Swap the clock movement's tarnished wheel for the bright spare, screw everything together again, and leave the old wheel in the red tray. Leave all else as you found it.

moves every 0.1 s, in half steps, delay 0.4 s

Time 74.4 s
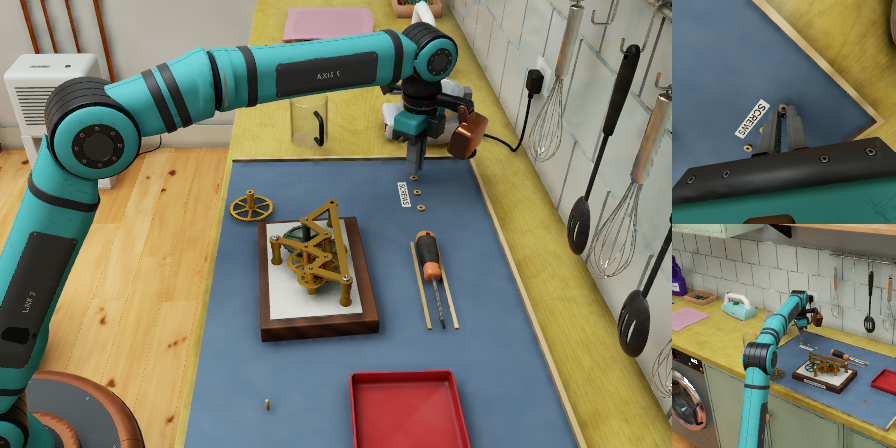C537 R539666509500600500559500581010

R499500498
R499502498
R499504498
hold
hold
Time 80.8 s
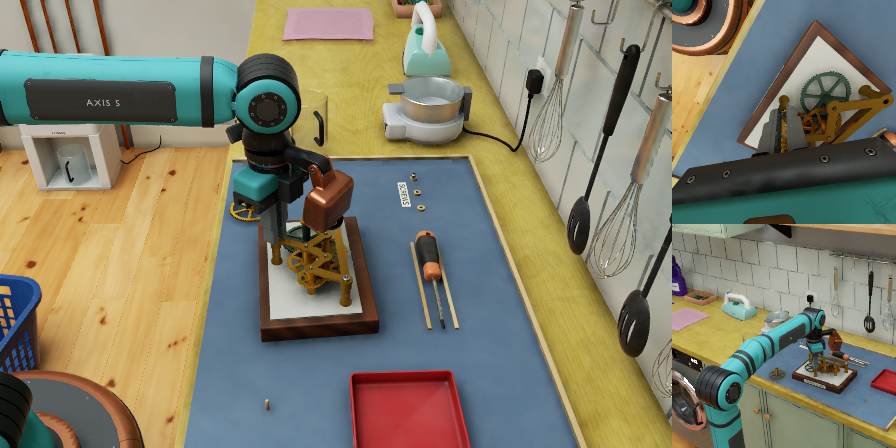C537 R478651438500600500542500591009

R498498500500362500500
R498498499500362500500
R498498499500362500500
R499498499500360500500
R497498500500360500500
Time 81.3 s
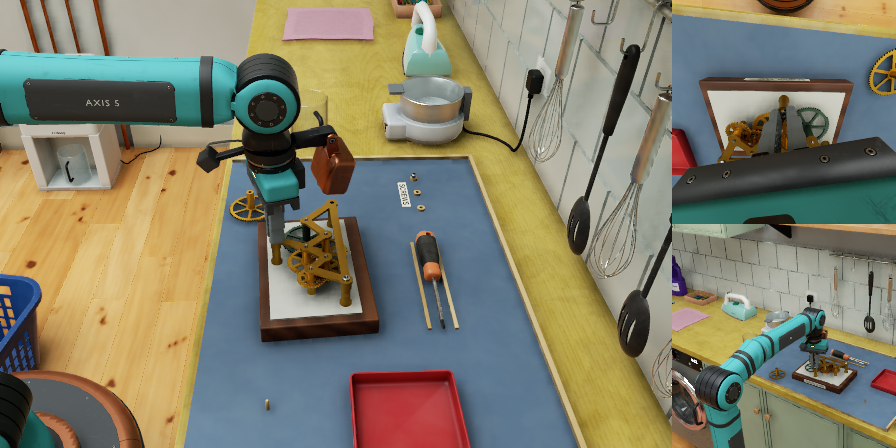C537 R478651438500600500448500585009

R497498499500362500500
R498498498500362500500
R498498498500362500500
R498498498500362500500
R499498497500362500500
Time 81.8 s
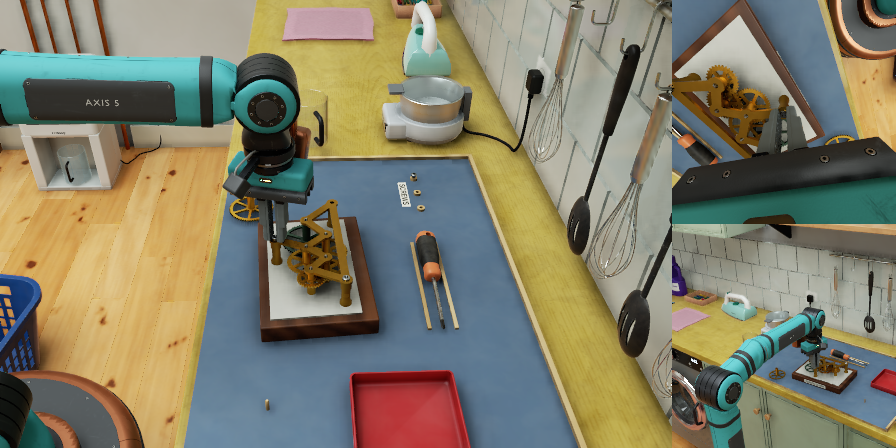C537 R478650438500600500401500513009

R498498499500362500500
R499498499500362500500
R499498498500386500509
R499498498500426500500
hold
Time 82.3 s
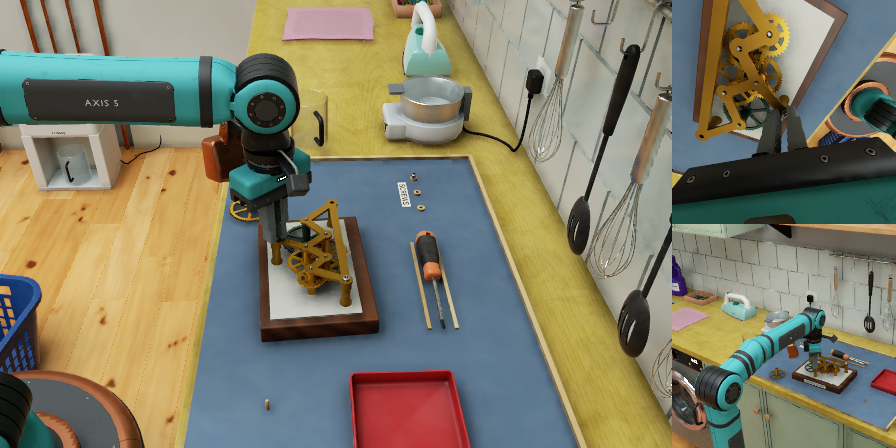C537 R478650438500600501442501418009

hold
hold
hold
R498498500498548500500
R498498500498594500500
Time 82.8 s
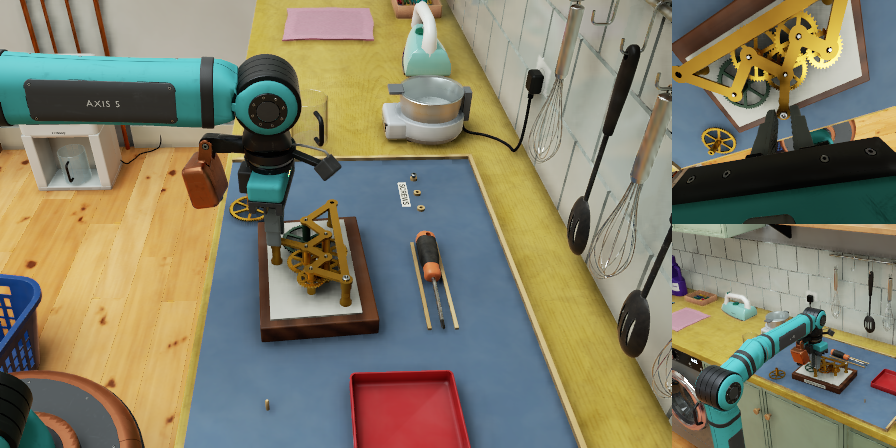C537 R478651438500600501491501400018

R498498500500632500500
R498498501500644500500
R497498499500646500500
R497498500500648500500
R497498500500646500500
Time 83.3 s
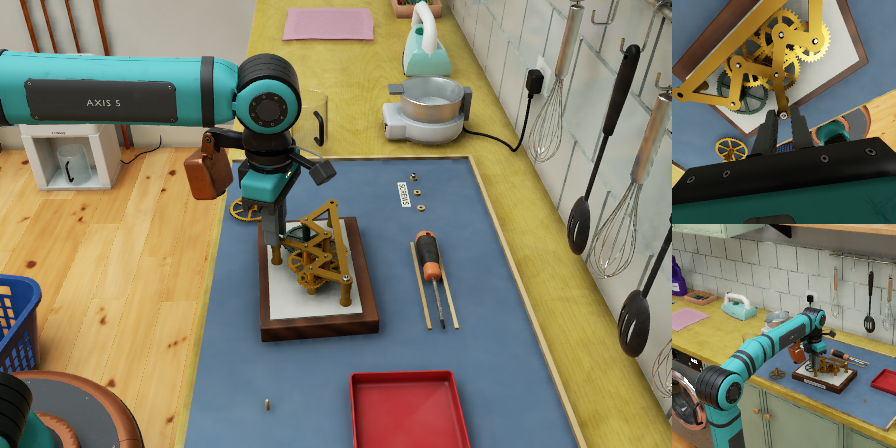C537 R478651438500600500453500412018

R498498499501646498500
R498498500500646498500
R498498500500648498500
R498498500500648500500
R497498499500646500500
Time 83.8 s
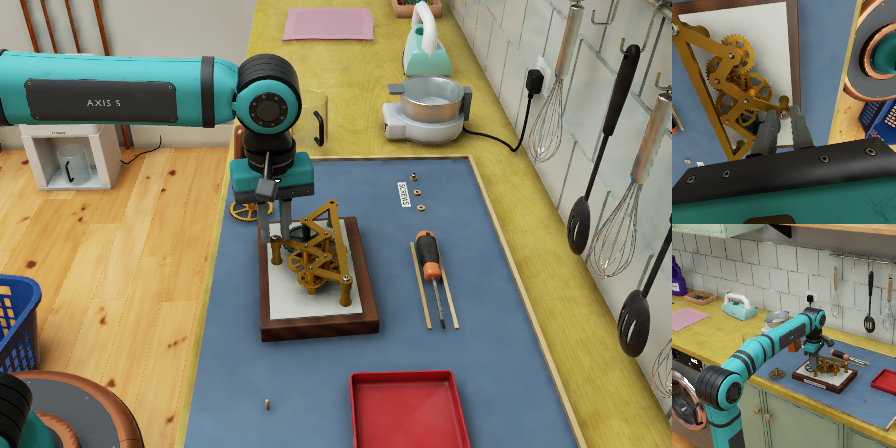C537 R478651438499600500401500486018

R497498499500646500500
R497498500500646500500
R497498501500646500500
R498498499500646500500
R498498500500646500500
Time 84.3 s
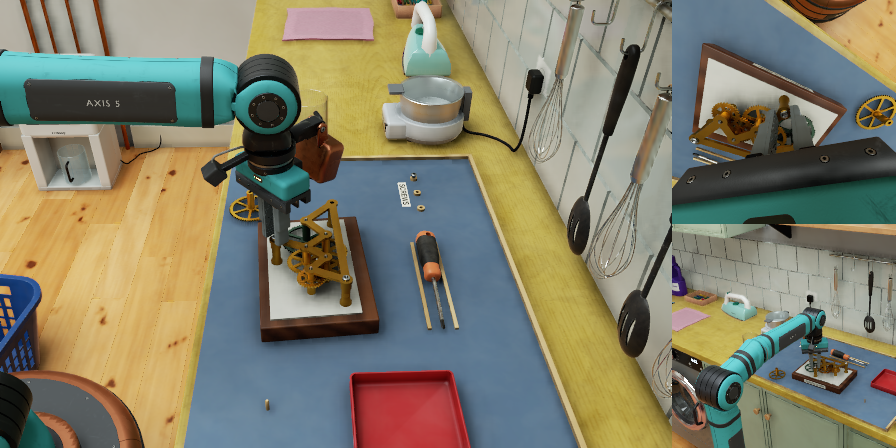C537 R478651438500600500447500585018

R498498500498648500500
R498498501498648501500
R497498499498646501500
R499498498500646500500
R498498499500646500500
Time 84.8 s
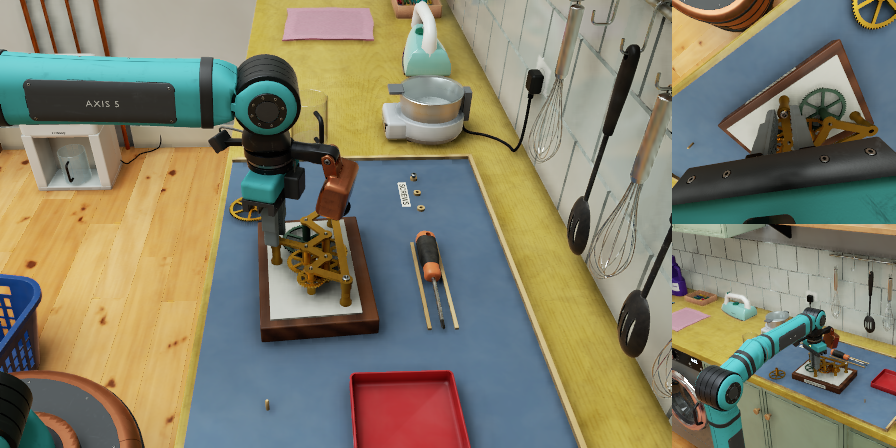C537 R478651438500600501546499589018

R498498499500646500500
R498498499500646500500
R498498500500646500500
R498498500500648500500
R498498501500648500500
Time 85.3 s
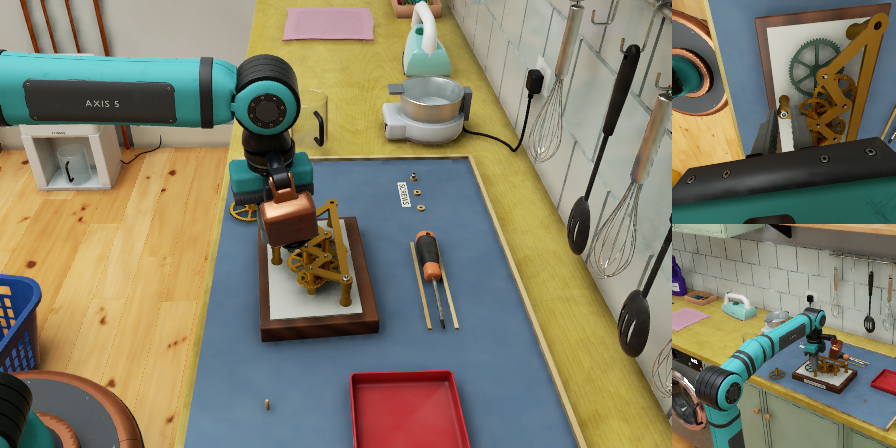C537 R478651438500600500600500505018

R498498501500640500500
R497498500500600500500
R498498499
hold
hold
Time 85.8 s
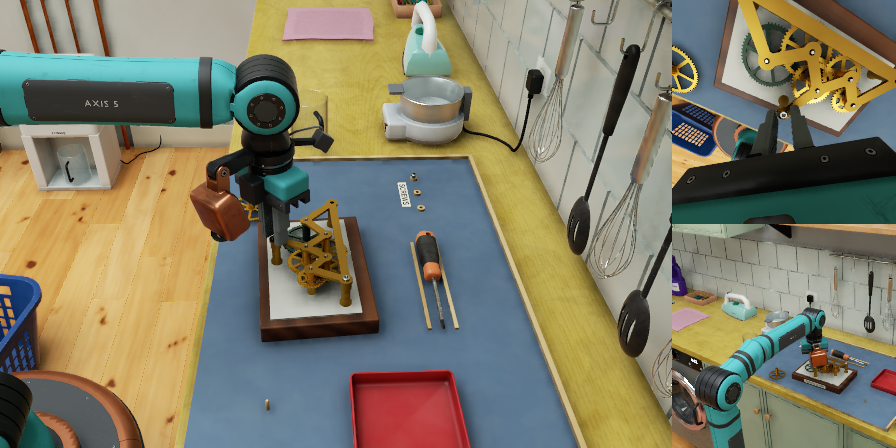C537 R478651438501600500554500416018

R498498499500500500500
hold
hold
R497498501500500500489
hold
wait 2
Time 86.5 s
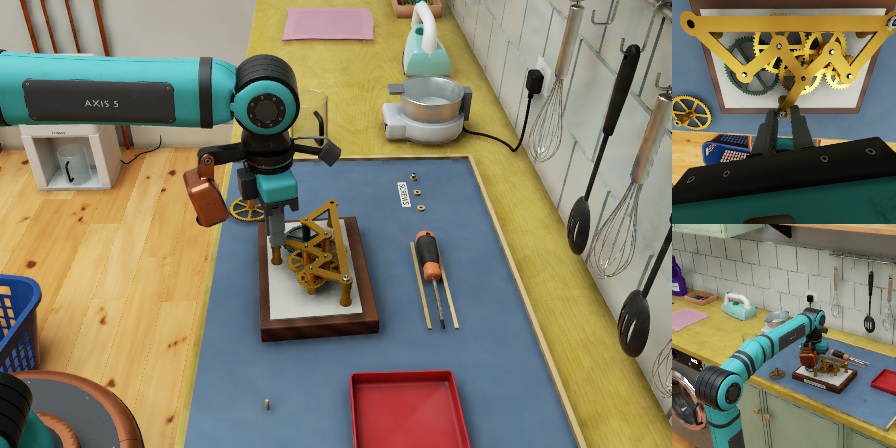C537 R478651438500600500533500406018

R498498499500476500500
R498498499500432500497
R498496499500388500497
R498498499500362500497
R498498499500354500497
R499496499500354500497
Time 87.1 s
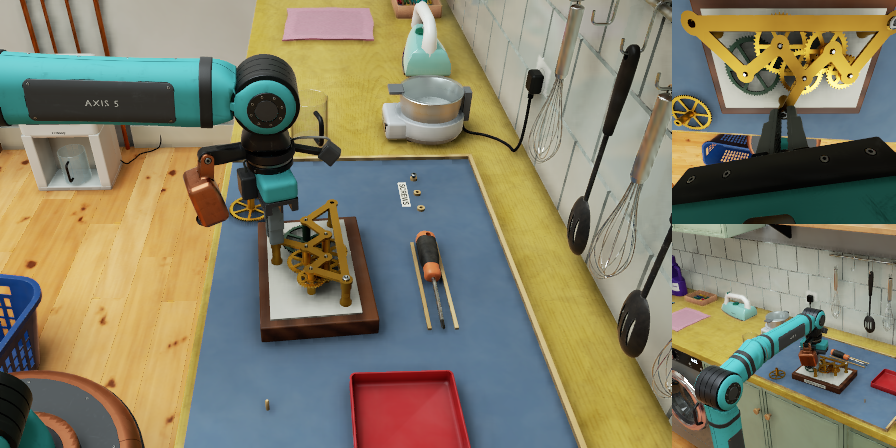C537 R478651438500600500538500408010

R497496499500354500497
R498496501500354500497
R498496500500352498497
R498498500500352498497
R498498499501354498497
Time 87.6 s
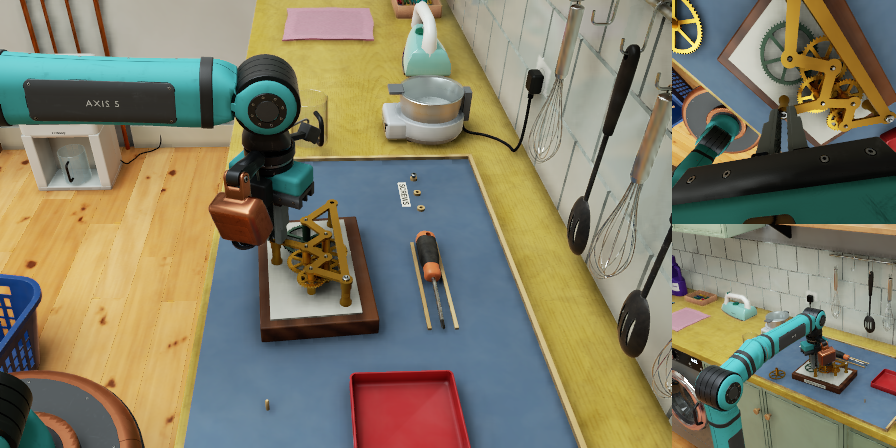C537 R478651438500600500598500478010

R498496499500354500500
R497496500500354500500
R497496500500352500497
R497496499502354499500
R498498498502354500500
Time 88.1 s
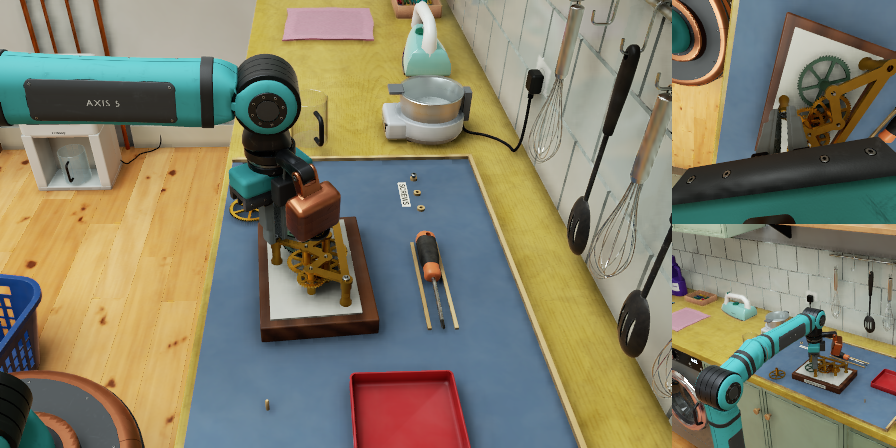C537 R478651438500600500568500574010

R498498498500354500500
R496498499500352500500
R496496498500352500500
R497496498500354500500
R499496499500354500500
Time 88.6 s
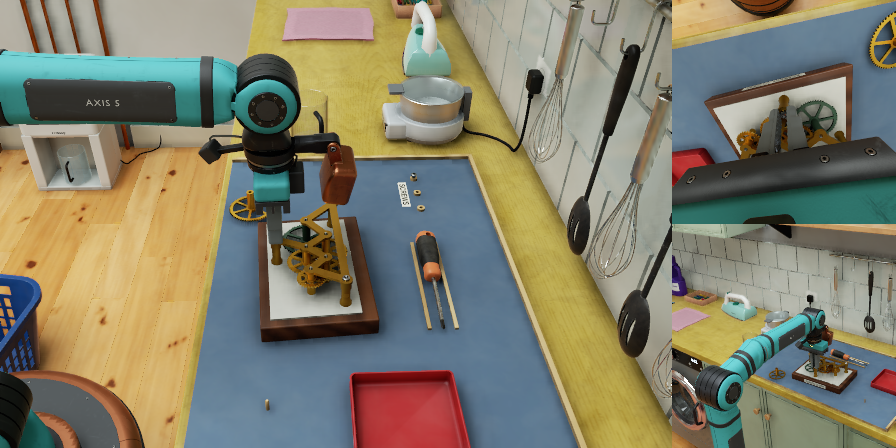C537 R478651438500600500471500596010

R497498499500354500497
R497498499500354500497
R498498498500354500497
R498496498498354500497
R499496498498354501500
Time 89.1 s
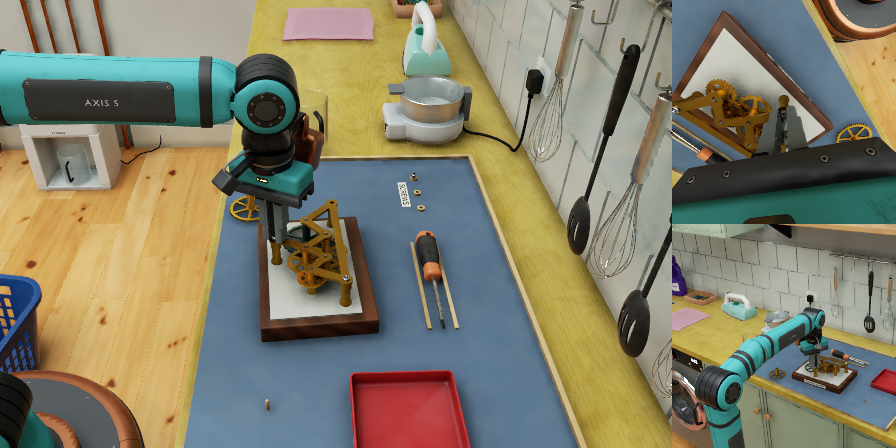C537 R478651438501600500405500532010

R498496499497352501500
R498498499499352502500
R499498498500378500510
R499498498500424500508
R498498499500466500500
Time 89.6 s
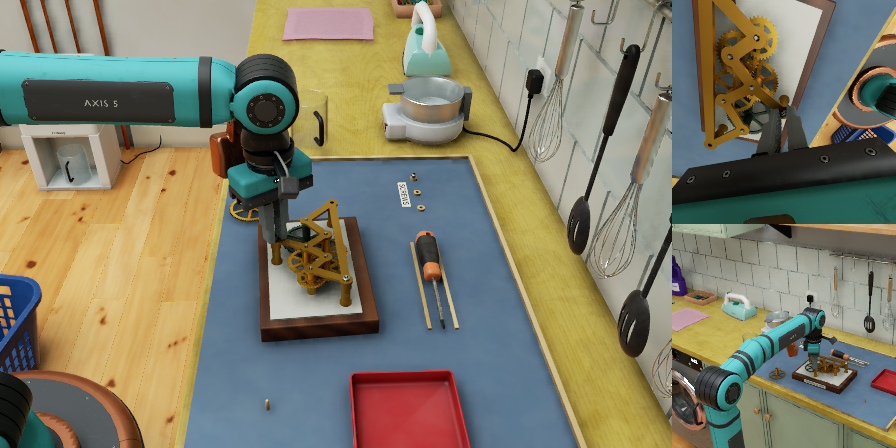C537 R478651438500600500431501427010

hold
R498496500500524500500
R498496500500570500500
R498498500500612500500
R498498500500638500500
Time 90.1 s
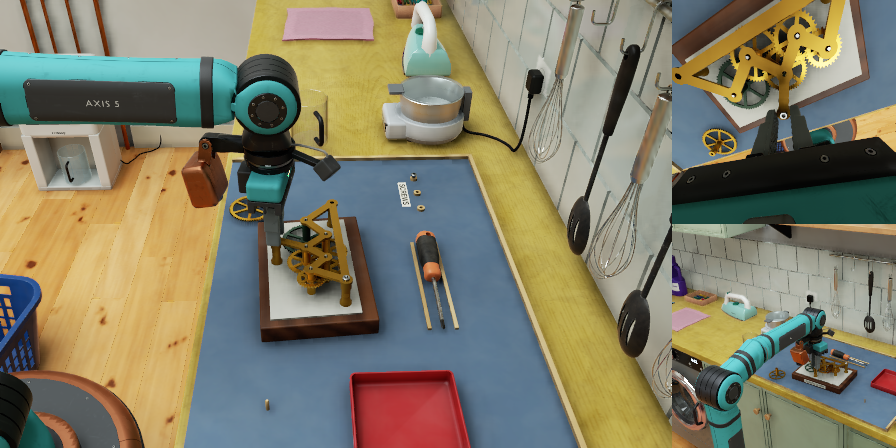C537 R478651438500600500490500400018

R497498499500646500500
R497498499500648500500
R499498499500646500500
R498498499500646500500
R498498499500646500500
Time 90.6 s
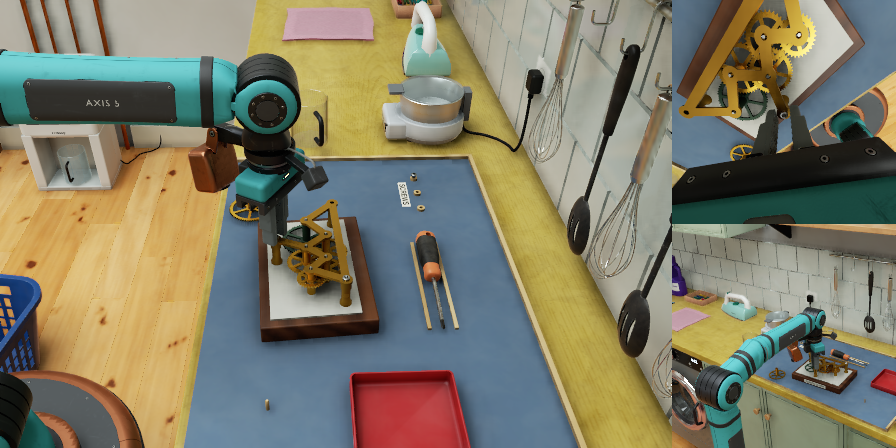C537 R478651438500600500436500423018

R498498500500646500500
R498498500500646500500
R498498501500646500500
R497498499500648500500
R497498500499648498500
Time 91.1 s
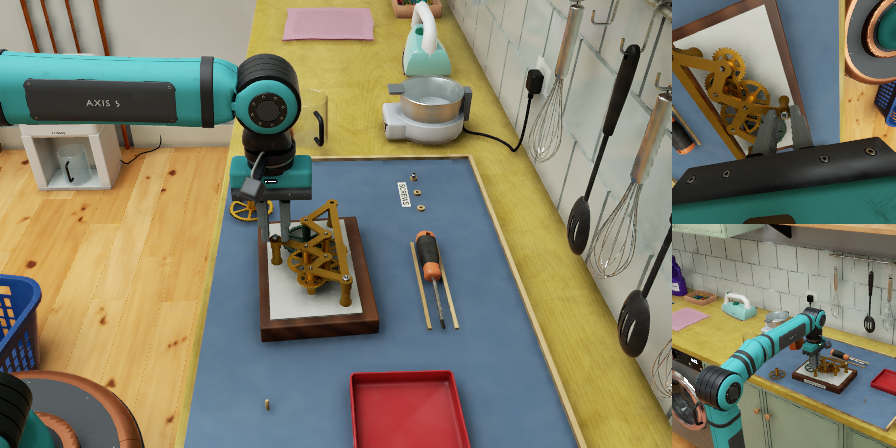C537 R478651438500600500401500517018

R497498500498648499500
R497498501498646499500
R498498500500646500500
R498498500500646500500
R498498500500646500500
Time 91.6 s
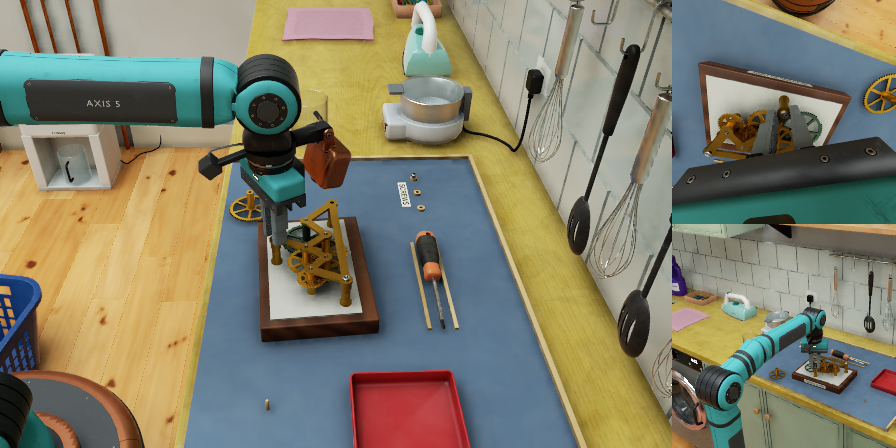C537 R478651438500600500466500594018

R498498501500646500500
R498498501500646500500
R499498499500646500500
R498498499500646500500
R498498499500648500500
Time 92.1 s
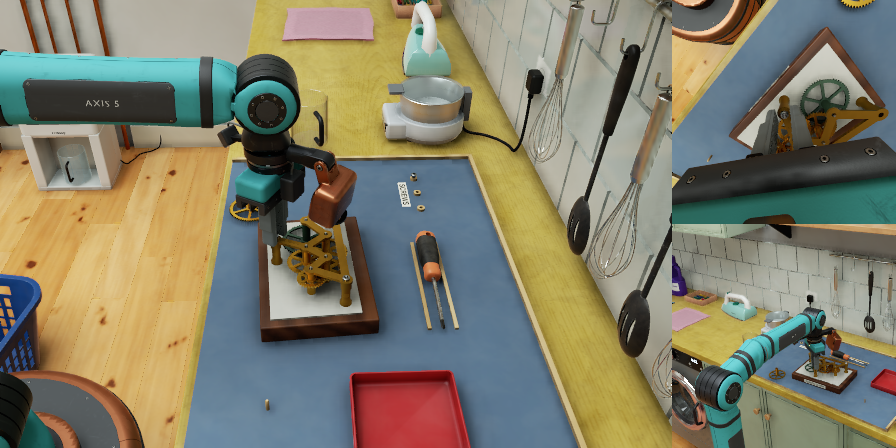C537 R478651438500600500564500577018

R498498500500648500500
R498498500500648502500
R498498501501646502500
R500498500501646502500
R499498498500620500500
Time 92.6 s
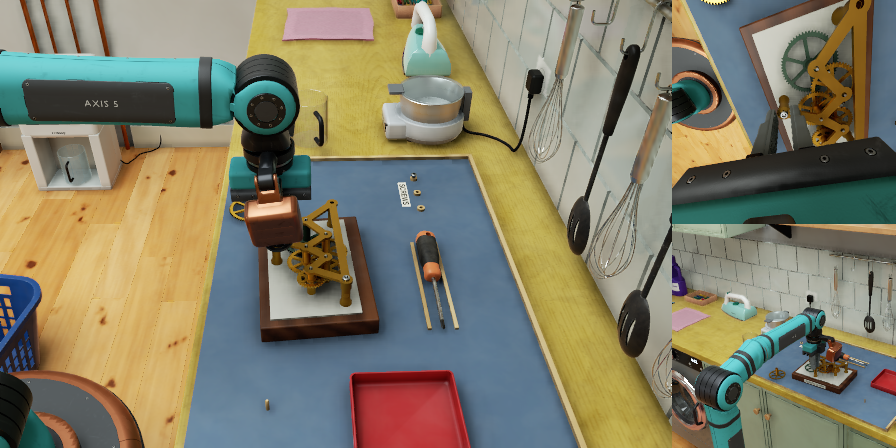C537 R478651438501600501599500484018

R498498499500578500500
hold
hold
hold
hold
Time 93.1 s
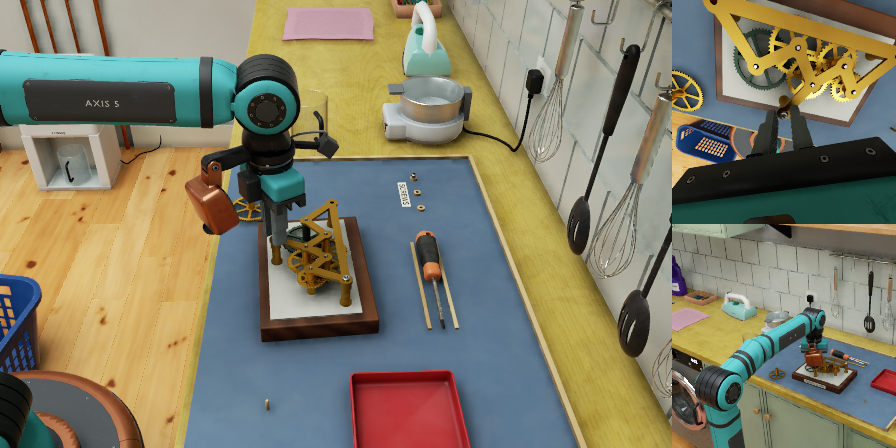C537 R478651438500600500541500409018

R498496499500498500489
hold
hold
hold
R498496499500494500497
